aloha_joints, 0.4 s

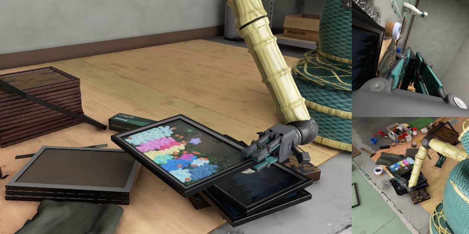R joints 91 -4 33 96 2 95 57, 793 112 176, 100 6 -2, 2 2 100, 15. Torso joints 55. Camera 1425 572 593, -60 -71 -38, -76 65 0
[1.595, -0.069, 0.575, 1.683, 0.027, 1.651, 0.998, 0.13, 0.055]

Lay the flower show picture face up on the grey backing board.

[1.691, 0.053, 0.388, 1.768, -0.292, 1.504, 1.138, 0.00, 0.056]
